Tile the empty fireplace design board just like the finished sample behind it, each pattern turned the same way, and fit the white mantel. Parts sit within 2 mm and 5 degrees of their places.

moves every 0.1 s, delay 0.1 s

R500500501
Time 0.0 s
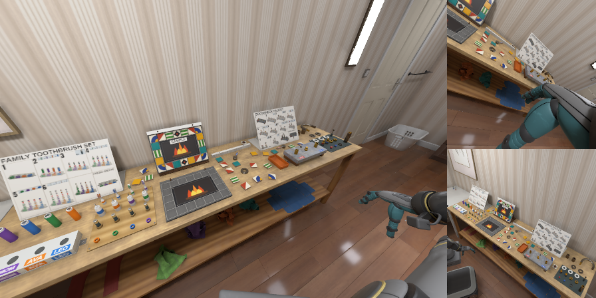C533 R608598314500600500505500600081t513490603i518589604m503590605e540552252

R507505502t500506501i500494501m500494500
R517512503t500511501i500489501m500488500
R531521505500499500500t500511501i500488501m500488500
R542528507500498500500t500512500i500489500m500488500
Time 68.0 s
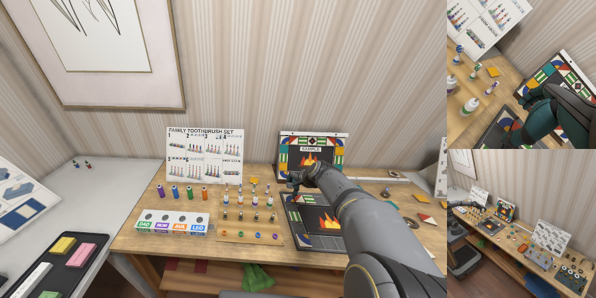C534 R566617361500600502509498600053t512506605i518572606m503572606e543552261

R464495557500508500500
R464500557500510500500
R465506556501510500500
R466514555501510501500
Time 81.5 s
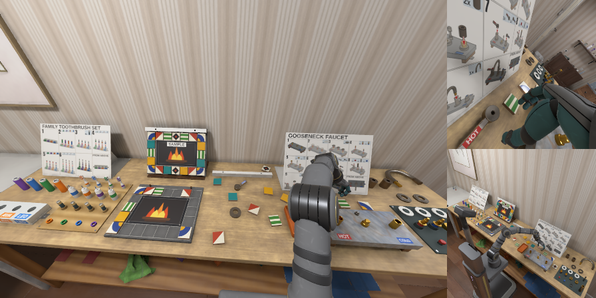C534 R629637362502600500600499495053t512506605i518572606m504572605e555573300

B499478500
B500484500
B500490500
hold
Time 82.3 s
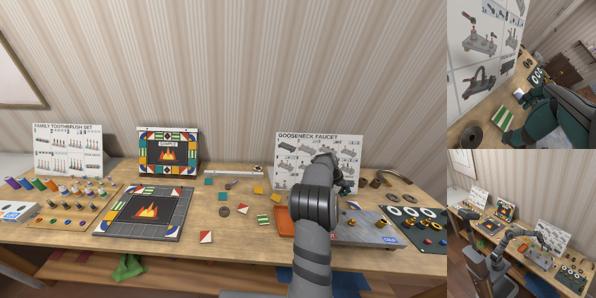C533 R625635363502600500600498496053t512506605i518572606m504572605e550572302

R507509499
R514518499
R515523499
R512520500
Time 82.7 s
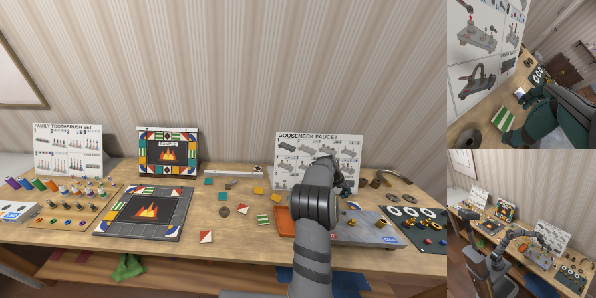C533 R628640363502600500600498495053t512506605i518572606m504572605e552574304

R506513500500499500500
hold
hold
hold
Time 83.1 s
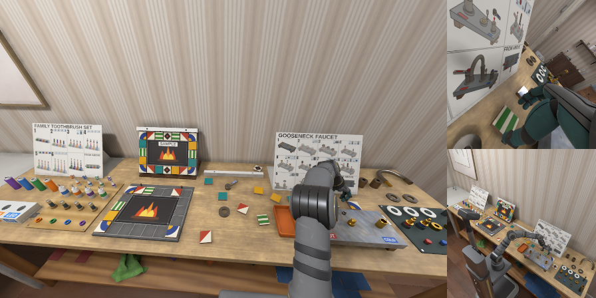C533 R630643363501600500600499496053t512506605i518572606m504572605e553575304

R500505500
R500511500
R500515500
R500516499
R500514500
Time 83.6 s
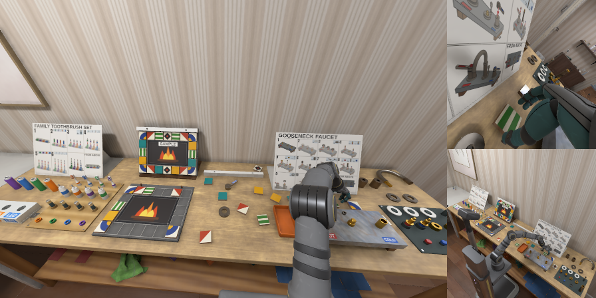C533 R630646363502600500600498496053t512506605i518572606m504572605e553576305

R500511500t500502500i500498500m500497500
R500506500t500508500i500492500m500495500
R501503500t500510500i500490500m500495500
R501501500t500504500i500496500m500495500
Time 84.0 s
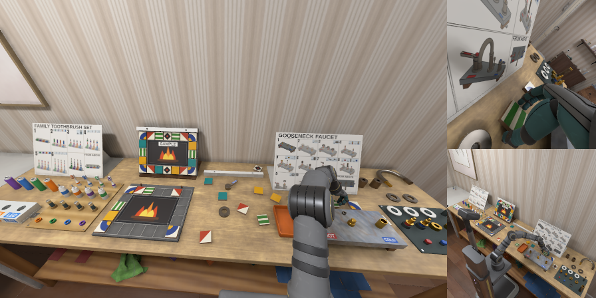C533 R630651363502600500600498496046t513510605i518568606m504569605e553578306

Rt500498500m500495500
Rt501503499i500496499m500499499
Rt501511498i499491498m500498499
Rt501519497i499488498m500497499
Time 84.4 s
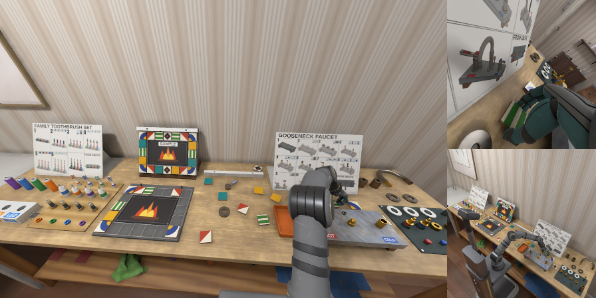C533 R630651363502600500600498496041t513512604i518564605m504566605e553578307

R500497500m500496499
R499485500t501519497i500487498m500494499
R496471500
R482461501500498500500
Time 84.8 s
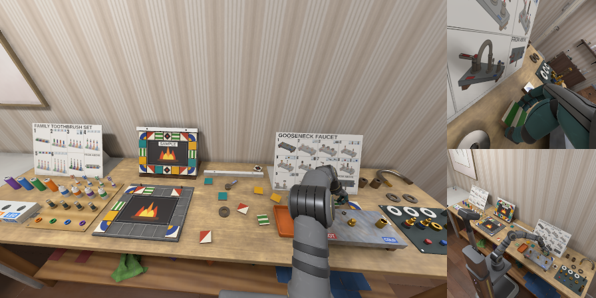C533 R629647363502600500600498496039t512513604i518564605m504565605e552576305

R465460502500495500500
R448468503500491500500
R439479504499487500500
R434489504499485500500
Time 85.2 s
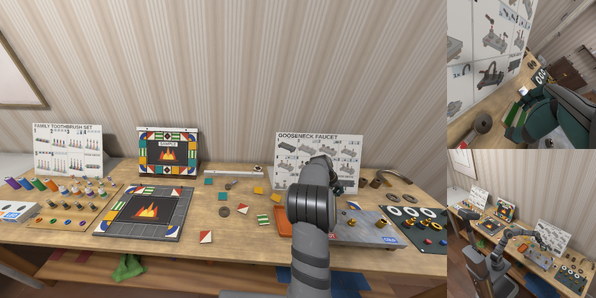C533 R614635364502600500600498506039t512513604i518564605m504565605e544567297

R431496504499483500500
R431499504500482500500
R431500504500481501500
R431500504500481501500
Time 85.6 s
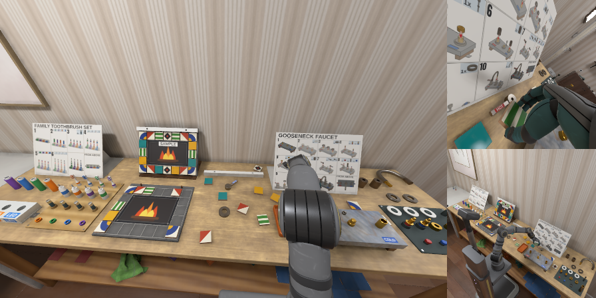C533 R590634365502600501596498527039t512513604i518564605m504565605e537560287

R431500504499482501500
R431500504499482500500
R431500503499482500500
R432500502500481500500
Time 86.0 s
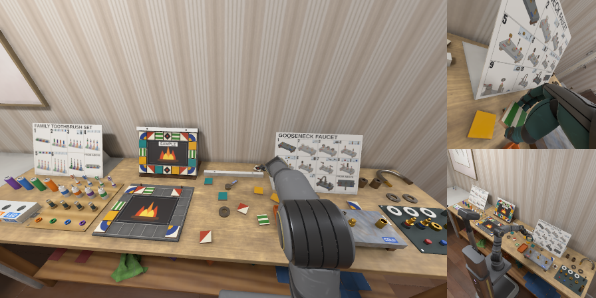C533 R568634366502600500589498545039t512513604i518564605m504565605e534558281

R431500501500481501500
R432500500500481501500
R432500498500482501500
R432500496500482500500
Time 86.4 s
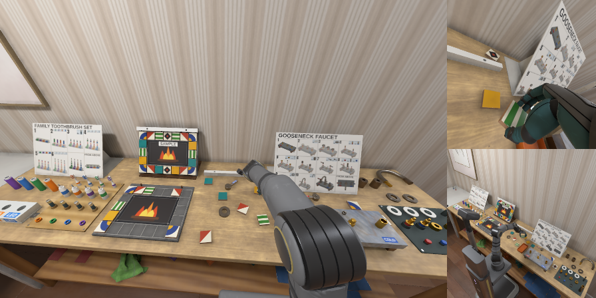C533 R541634366502600501575498567039t512513604i518564605m504565605e532556275

R431500494500482500500
R431500492499481501500
R432500491499481501500
R433500490500481501500
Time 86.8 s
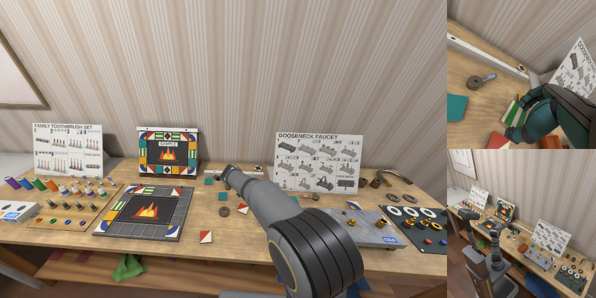C533 R520634364502600501560498580039t512513604i518564605m504565605e530556274

R433500489500482500500
R433500489500482500500
R432500489500482500500t503518497
R433500489500481501500
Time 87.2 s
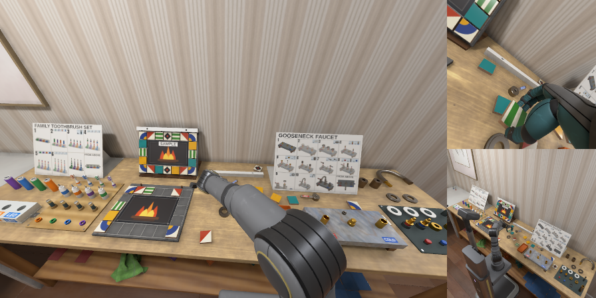C533 R495634361502600501541498591039t512513604i518564605m504565605e525557273

R433500488500481501500
R433502488500482501500
R434505489500484501500
R438511490500487501500
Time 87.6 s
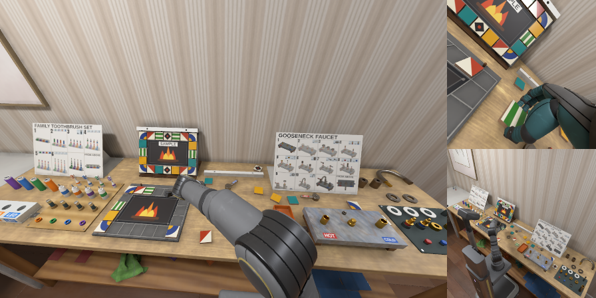C533 R468635356501600502517498599039t513513605i518564605m504565605e517561275

R446516491500490500500
R462521493
R478522496t501518496
R491516499500499501500
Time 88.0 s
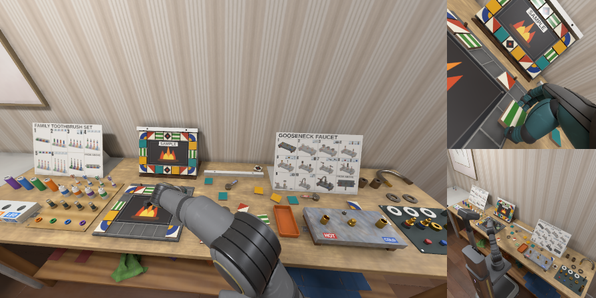C533 R453642353501600502508498600039t513513605i518564605m504565605e508567278

hold
hold
hold
R501499500
hold
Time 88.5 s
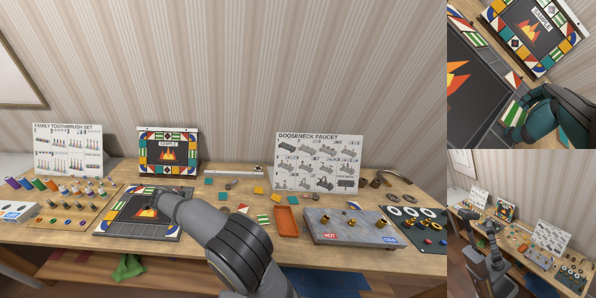C533 R452644353501600502508498600039t513513604i518564605m504565605e508567278

R502501497
R503504495500499501500
R503507495t500518497
R502508498
R501507500
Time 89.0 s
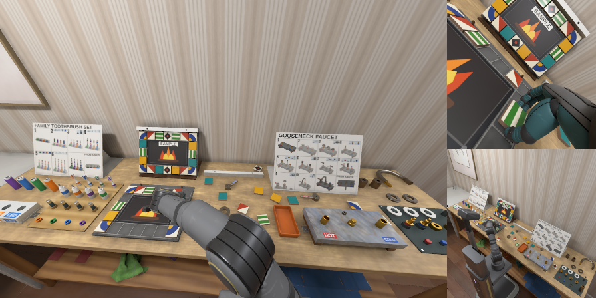C533 R453645352500600502507498600039t513513604i518564605m504565605e508567278

R501506500
R501504500
Rt501514498i499491499m500496500
R501501501t500505500i500497500m500499500
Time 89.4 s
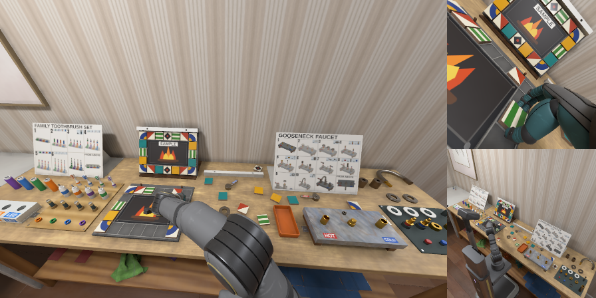C533 R453648352500600502507498600039t512513604i518564605m504565605e507567278

R501501501t500499500i500501500m500501500
R501501500t500499500
R501501500t500498500i500502500m500502500
Rt500498500i500502500m500503500
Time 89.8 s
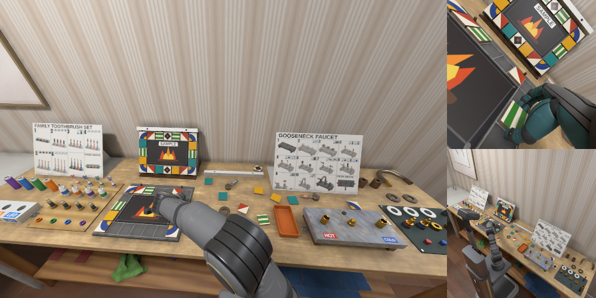C533 R453648352500600502507498600043t512511605i518566605m504566605e507568278

Rt500495500i500506500m500506500
Rm500504500
Rm500503500
R501493501t501497500i500504500m500503500
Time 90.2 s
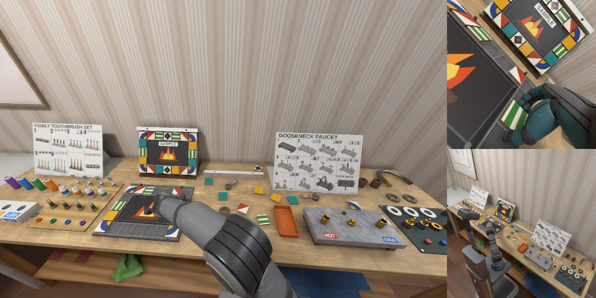C533 R453648352500600502507498600052t512507605i518571606m504571605e507568278

R503481502
R510469507500502501500
R523464516500507502500
R537468526500511504500
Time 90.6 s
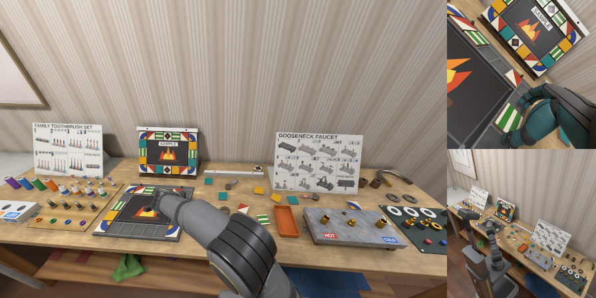C533 R454643352500600502507498600057t513505605i518574606m503574605e509566277

R547477533501514505500
R553486537501515506500
R555493538502516506500
R556497538502517505500
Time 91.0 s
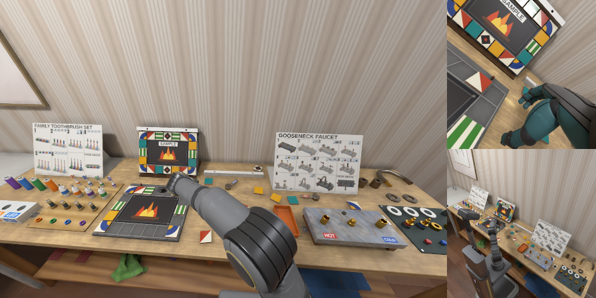C533 R470634364493600503525499597057t513505605i518574606m503574605e517562279

R555499538502517505500
R555499538502516505500
R555499538503516506500
R556500538503516505500
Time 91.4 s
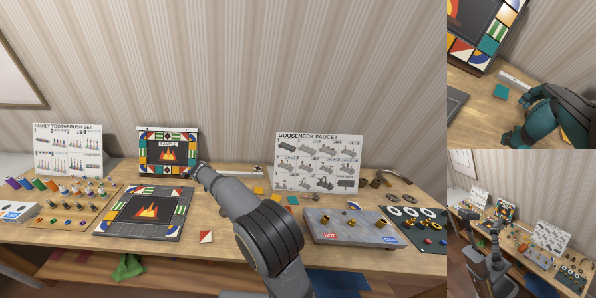C533 R489634378488599507544499590057t513505605i518574606m503574605e520563284

R555500538504517505500
R555500538504516505500
R555499538504514504500
R555499538502510503500
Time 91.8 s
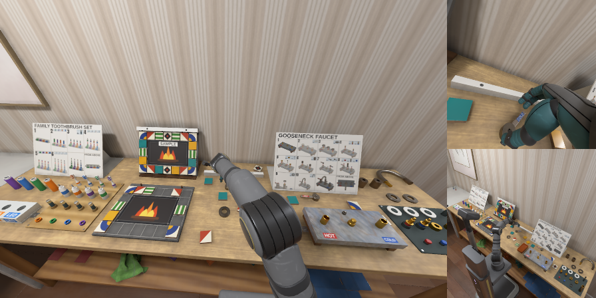C533 R506634390484598513559498581057t513505605i518574606m503574605e522565289

R554499538
R554500538501502501500
R554500538
R555501538
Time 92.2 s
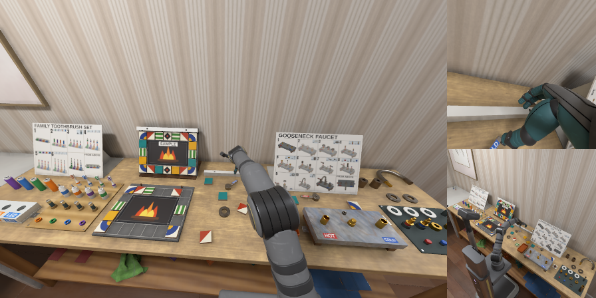C533 R525634403483597516566499575057t513505605i518574606m503574605e527571298

R555503538
R552508536
R547513533
R537518526
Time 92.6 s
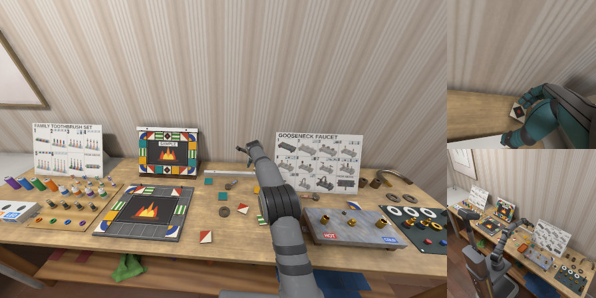C533 R545635418483597516566499575057t513505605i518574606m503574605e539585312

R525521517
R513519509
R506512504
hold
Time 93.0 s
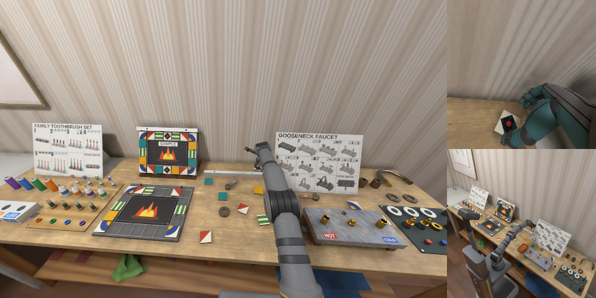C533 R554642424483597517566499575057t513505605i518574606m503574605e542593316

hold
hold
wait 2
R499505499500501499500
R499511499
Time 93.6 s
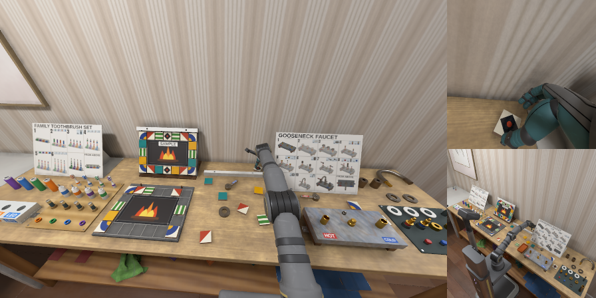C533 R554643424483597517566499575057t513505605i518574606m503574605e542594317

R499515499
R500516500
R500513500
R500510500t500503500i500498500m500497500
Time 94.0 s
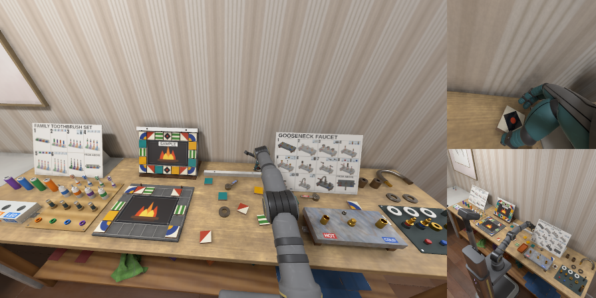C533 R554647424484597517567498575057t513505605i518574606m503574605e541594317

R500506500t500508500i500493500m500492500
R501504500t500511500i500489500m500489500
Rt500501500i499500500m500499500
Rt500506499i499497499m500498499
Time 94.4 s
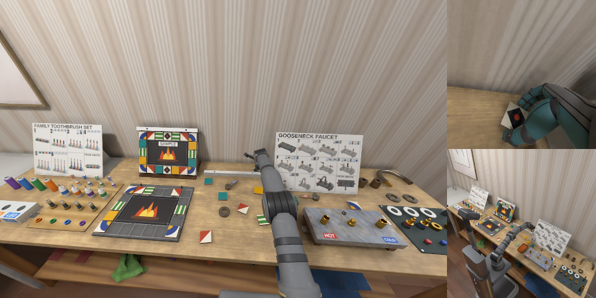C533 R554651424484597517567498575043t513511605i518567606m504567606e541595317

Rt501513498i499495499m500497499
Rt501519497i500489499m500493499
Rt501516497i500491499m500493499
R500497499t500517497i500489498m500491498
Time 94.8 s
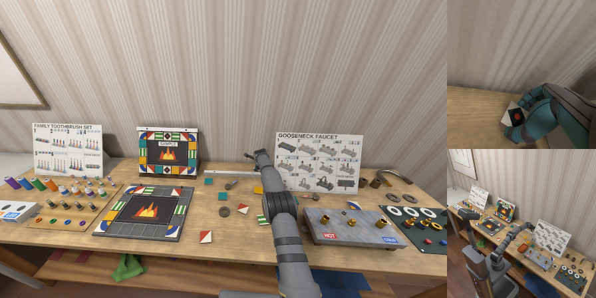C533 R554651424484597517567498575040t513514604i517566605m503567605e541595317

R500485499i500489498m500490498
R497470497m500491498
R485460490500498500500
R471459480500495500500
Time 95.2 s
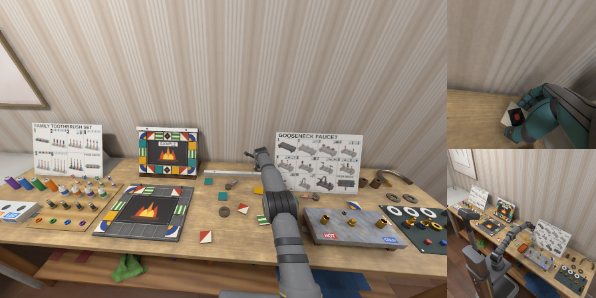C533 R553645424484597517567498575039t513514604i518565605m503566605e541591315

R457468470500492500500
R449478465500490501500
R445489462500489501500
R443495461500489501500
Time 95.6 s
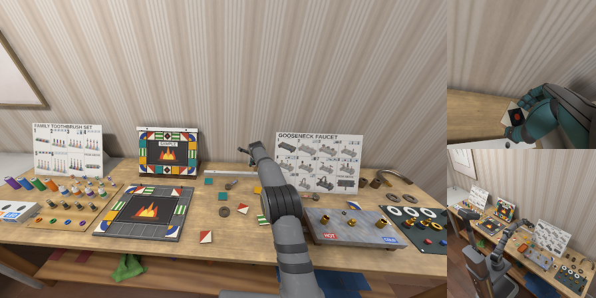C533 R538634414482597516559498581039t513514604i518565605m503566605e534575305

R443498461499489500500
R443499461499489500500
R443499461499489500500
R443499461500489500500
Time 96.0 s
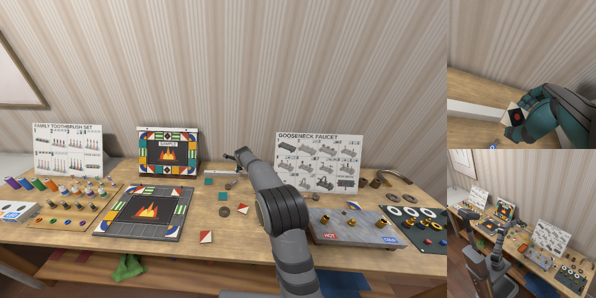C533 R518634400480597513548498588039t513514604i518565605m503566605e528566294

R443500461500489500500
R443500461500488501500
R443500461499488501500
R443499462499489500500
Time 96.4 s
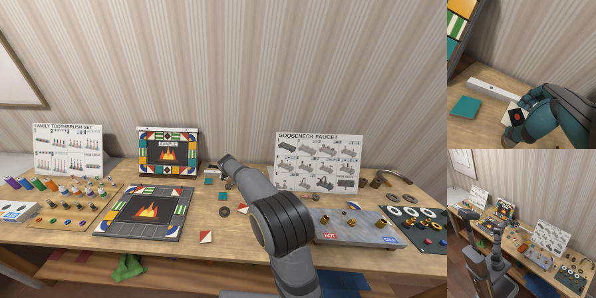C533 R500634388478597511537497593039t513514604i518565605m503566605e525563287

R443499462499489500500
R443499462500489500500
R444500461500490501500
R443499461500492501500
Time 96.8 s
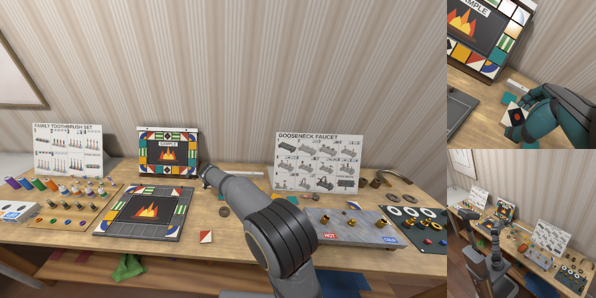C533 R477633372477597508522498597039t513514604i518565605m503566605e521560279

R443499461
R443499461499498500500
R443499461499499500500
R443500462
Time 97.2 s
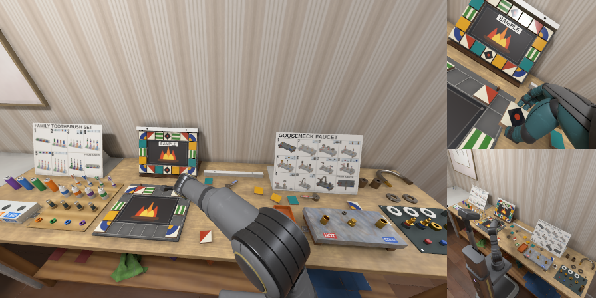C533 R456633358476597506517498599039t513514604i518565605m503566605e515562275

R443500462
R443500462
R443501461
R444504461
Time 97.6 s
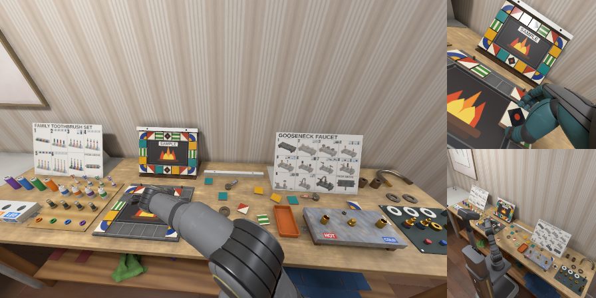C533 R436633345476597506517498599039t513514604i518565605m503566605e506566273

R448510464
R454516468
R468521478
R481522487
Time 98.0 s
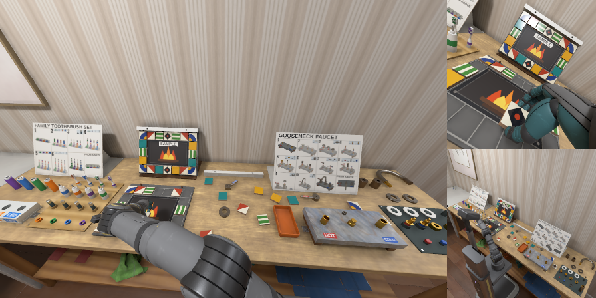C533 R418638332477597506517498599039t513514604i518565605m503566605e496575271

R493515495
R498508499
hold
hold
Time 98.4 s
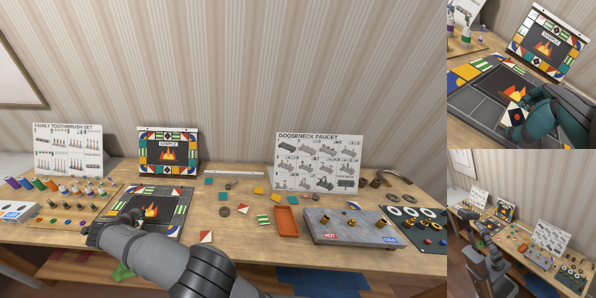C534 R414641331476597506517498598039t513514604i518565605m503566605e493576271

hold
hold
hold
R501498501
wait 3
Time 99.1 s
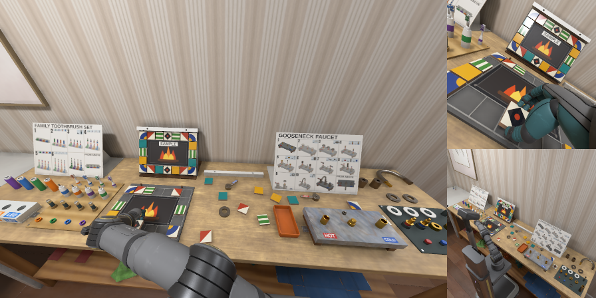C533 R415643330476597506517498599039t513514604i518565605m503566605e494577271

R503504500
R504509500500499499500
R504511499
R502510500
